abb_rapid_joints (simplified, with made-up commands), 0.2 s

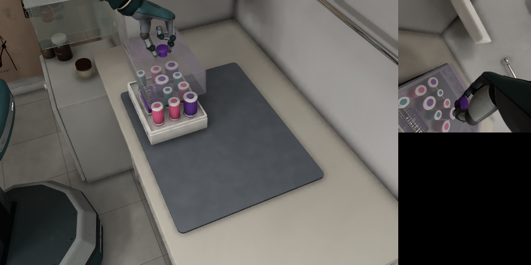R joints -2 6 100 34 -23, 603 23 225, 9 -23 -97, 94 34 0, 11, tips 15 26 124, 16 61 125, 7 45 62. Torso joints 475. Base. Camera 562 -725 773, 12 64 -76, 99 -17 1
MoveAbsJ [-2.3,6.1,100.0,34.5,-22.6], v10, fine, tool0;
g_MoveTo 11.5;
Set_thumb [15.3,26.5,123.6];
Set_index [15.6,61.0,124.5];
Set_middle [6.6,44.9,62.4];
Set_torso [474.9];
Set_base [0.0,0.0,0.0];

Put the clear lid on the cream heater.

MoveAbsJ [-3.1,5.5,101.8,33.7,-22.4], v80, fine, tool0;
g_MoveTo 0.0;
Set_thumb [15.3,34.9,121.7];
Set_index [16.2,54.6,122.5];
Set_middle [6.6,44.9,62.3];
Set_base [-0.1,0.0,0.0];
